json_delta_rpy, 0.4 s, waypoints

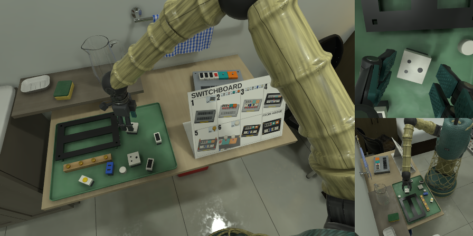R 807 -216 83, -1 1 -100, 50 -87 -1, 60. Base. Camera 367 64 800, 31 -47 -82, -83 -55 0

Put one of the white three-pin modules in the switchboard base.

{"arm": {"position": {"x": 0.3, "y": -1.0, "z": -36.4}, "rotation": {"roll": 0.1, "pitch": 0.0, "yaw": 0.1}}}
